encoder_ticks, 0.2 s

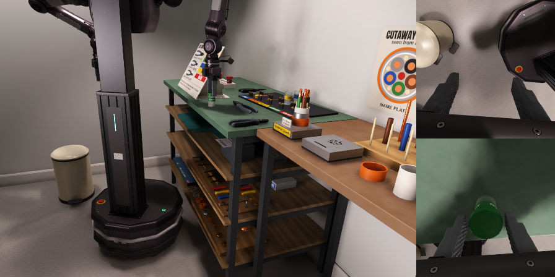R joints 32 125 -132 129 5 -10 126, -29 -432 916, 0 0 -100, -87 -50 0, 48. L joints 63 81 -107 133 -57 -32 102, 232 280 903, 0 0 -100, -50 -87 0, 66. Torso joints 852. Base. Camera -1352 -658 1187, 92 17 -35, 18 -98 2
2407,3472,543,3520,2105,1935,3486,48,2765,2975,825,3560,1401,1688,3214,66,852,0,0,2048

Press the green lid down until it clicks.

2389,3501,561,3538,2096,1947,3481,48,2765,2975,825,3560,1401,1687,3214,66,852,0,0,2048
